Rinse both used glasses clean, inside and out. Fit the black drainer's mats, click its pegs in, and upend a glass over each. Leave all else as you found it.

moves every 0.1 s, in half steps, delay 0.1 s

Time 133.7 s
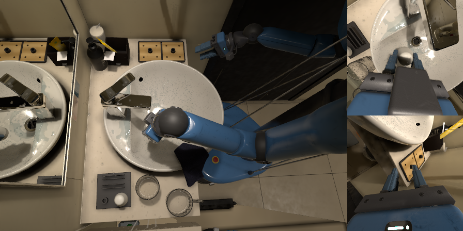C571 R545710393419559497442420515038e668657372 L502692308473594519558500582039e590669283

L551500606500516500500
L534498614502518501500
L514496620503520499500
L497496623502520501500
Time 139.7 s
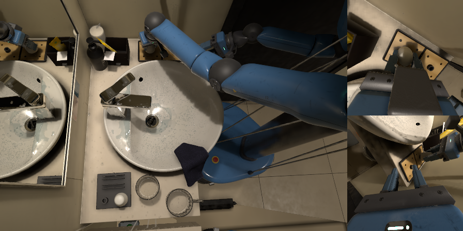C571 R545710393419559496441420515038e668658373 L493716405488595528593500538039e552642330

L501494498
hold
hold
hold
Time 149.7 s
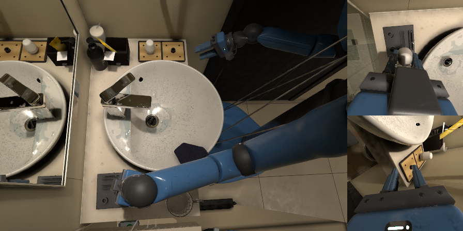C571 R545710393419559497442420515038e667658372 L475698262463592509523500597038e573666277

L539476614504518511500
L547484611503520508500
L558490607502520505500
L566494603503518504500
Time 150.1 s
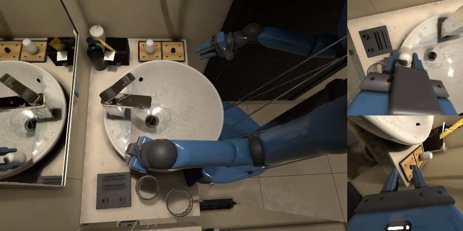C571 R545710393419559497442420515038e667658372 L485693287458589515537501593038e586669281

L573500599502518501500
L573502599500518500500
L568504603500520500500
L562502607501520498500
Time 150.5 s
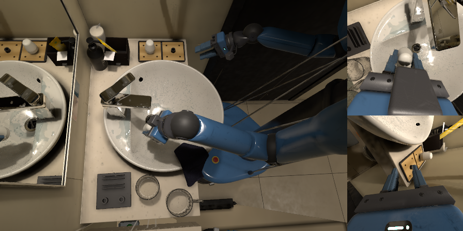C571 R545710393419559497442420515038e667658372 L500692309459589521549502587038e598669281

L553500612502522496500
L542498615500524496500
L534496618497524496500
L526496623498524495500
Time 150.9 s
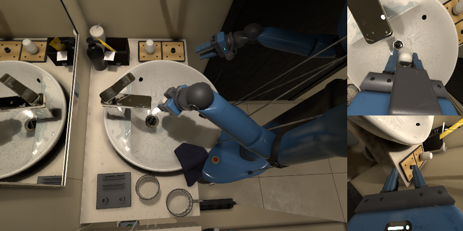C571 R545710393419559497442420515038e667658372 L511692333464590527563502578038e595669282

L519496622498524495500
L517498623498524495500
L514502624498524495500
L512508623495526496500
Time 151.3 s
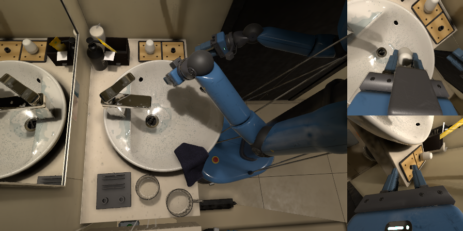C571 R545710393419559497442420515038e667658372 L516692360473591530576501565038e584668293

L510512622494526495500
L508514623494524495500
L506516622494524493500
L504522613494522495500
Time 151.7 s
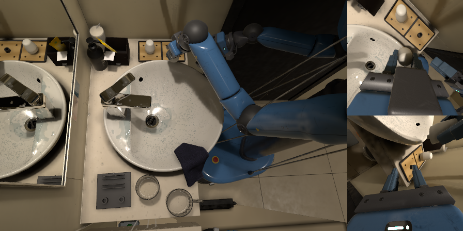C571 R545710393419559497442420515038e667658372 L518695387482594530587501550038e574661311

L504526595495520496500
L503532568497514496500
L501538536
L498532513500502500500
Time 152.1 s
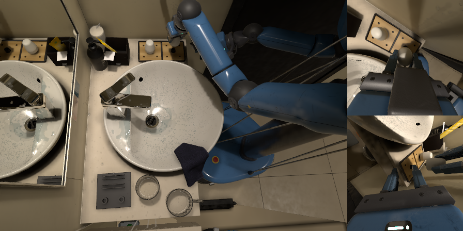C571 R545710393419559496442420515038e667658372 L519701405489595528592499539038e569655322

hold
hold
hold
hold
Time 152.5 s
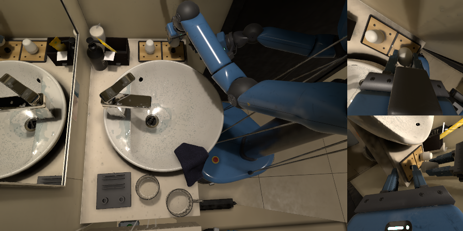C571 R545710393419559497442420515038e667658372 L519704406489595529592499538038e569655322

hold
hold
L498500499
hold
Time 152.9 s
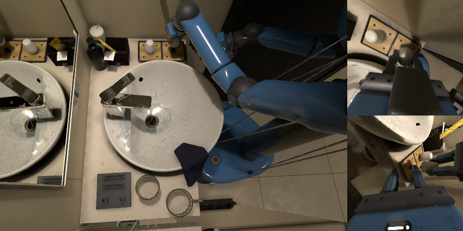C571 R545710393419559496442420515038e667658372 L519704406489595528592499538038e569655322

L500500500
hold
hold
L503518499
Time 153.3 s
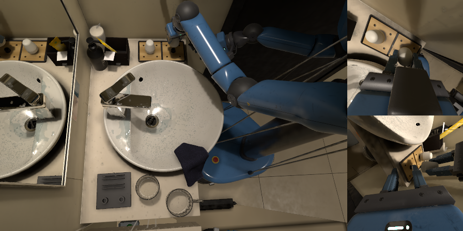C571 R545710393419559496442420515038e667658372 L519704406489595528592499538038e569655322

L503534499
L503538499
L502534501
L502528501
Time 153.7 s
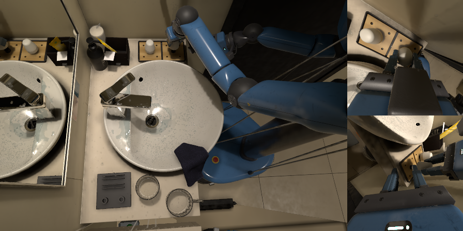C571 R545710393419559496442420515038e667658372 L519711406489595528592499538038e569655322

L502520501
L501516498
L501514498
L500510500
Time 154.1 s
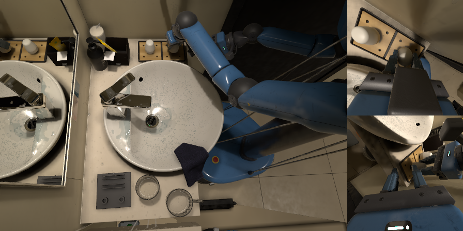C571 R545710393419559496442420515038e667658372 L519716406489595529592500538038e569655322

hold
hold
hold
hold
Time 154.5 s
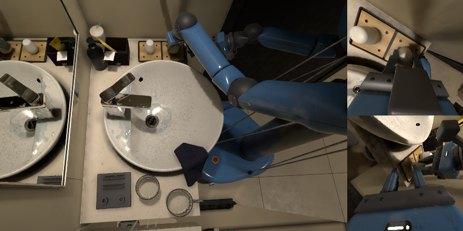C571 R545710393419559497442420515038e667658372 L519716406489595529592500538038e569655322

hold
hold
L501504498
hold
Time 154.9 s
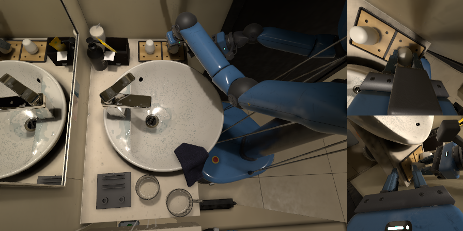C571 R545710393419559496442420515038e667658372 L519716406489595529592500538038e569655322

hold
hold
hold
L501510498
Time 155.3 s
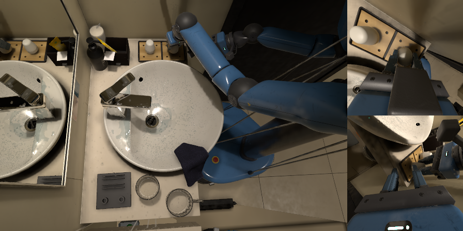C571 R545710393419559496442420515038e667658372 L519716406489595529592500538038e569655322

L503516499
L503524499
L501530498
L501534498
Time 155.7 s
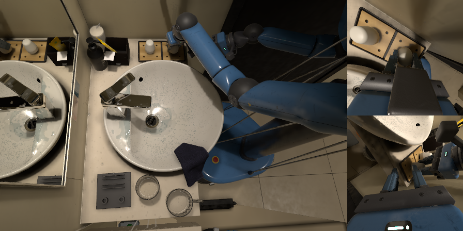C571 R546710392419558497442420515038e667657372 L519716406488595529592500538038e569655322

L503538499
hold
hold
hold
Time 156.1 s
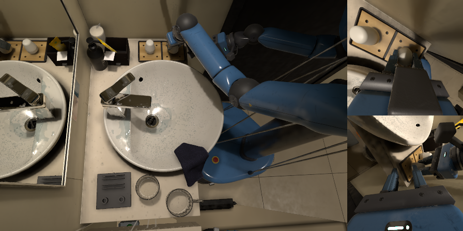C571 R546710392419558497442420514038e667657372 L519717406488595530592500538038e569655322

L503530499
L503522499
L503512499
L503502499
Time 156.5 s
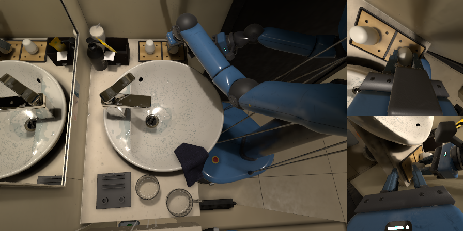C571 R546710393419559497442420515038e667658372 L519717406488595530592500538038e569656322

L503492499
L502486501
L502486501
hold
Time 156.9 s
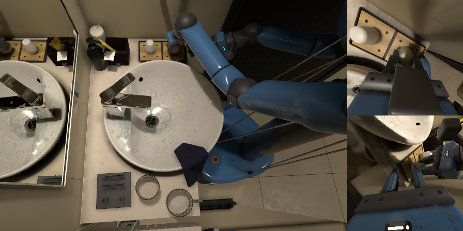C571 R545710393419559496441420515038e667658372 L520716406490595528592499538039e569655322

hold
hold
hold
hold
